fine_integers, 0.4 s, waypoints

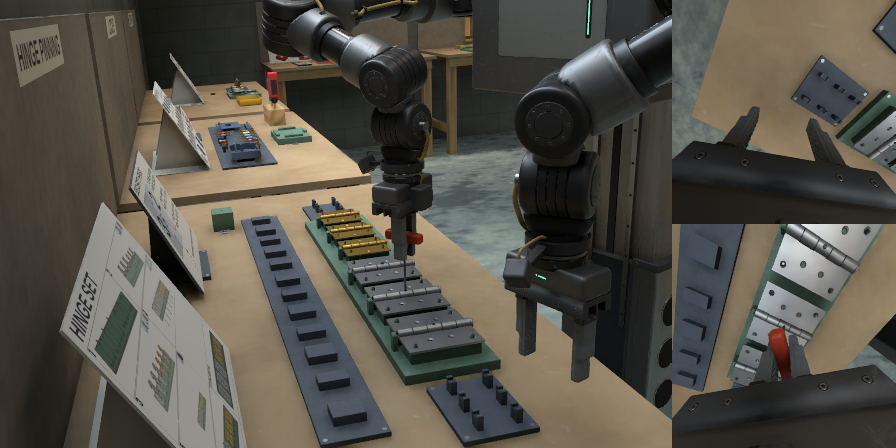R 387 -65 112, 0 0 -100, -95 -32 0, 15. L 466 306 104, 0 0 -100, -1 -100 0, 66. Base. Camera 1050 781 514, -51 -80 -31, -83 55 -6
38739,-6537,11244,25540,-18273,49,1491,46585,30606,10372,31410,-92,-41,6645,0,0,0

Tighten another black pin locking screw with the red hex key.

38786,-6551,11314,26238,-17249,46,0,46574,30541,10426,31410,-92,-42,6644,0,0,8
